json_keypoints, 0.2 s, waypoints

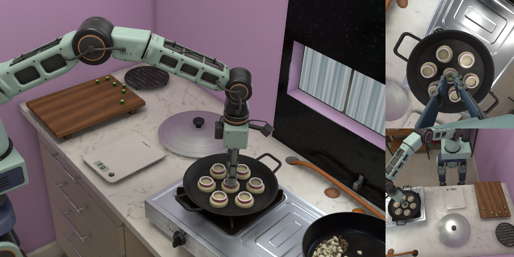R 545 -401 159, 0 1 -100, -62 -79 -1, 19. Base. Camera -231 -1235 1101, 50 65 -57, 80 -60 2
{"arm": {"points": [545.4, -402.2, 278.6, 557.6, -385.8, 158.7, 533.2, -416.9, 158.5]}, "base": [0.0, 0.0, 0.000]}

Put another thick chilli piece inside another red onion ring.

{"arm": {"points": [544.8, -399.3, 297.6, 557.2, -383.0, 177.7, 532.8, -414.1, 177.5]}, "base": [-0.1, 0.1, 0.000]}
